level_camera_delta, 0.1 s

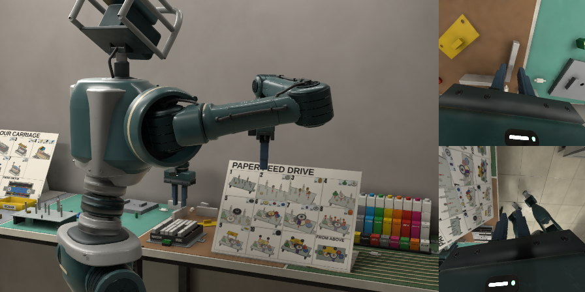R 123 293 1461, -1 100 -1, -6 -1 -100, 19. L -140 549 1994, 0 100 0, -89 0 45, 25. Base. Camera 1408, 0 17 99, 100 -1 0

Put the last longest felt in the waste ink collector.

R500500500 L501509498500500500494 B500500500
